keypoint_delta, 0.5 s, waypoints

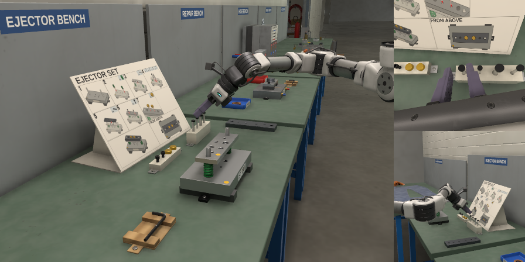R -1 325 1143, -70 70 12, 16 0 99, 24. Base. Camera 435, -1 32 95, 100 2 0

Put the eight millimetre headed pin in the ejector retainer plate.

R484520506 B500500500
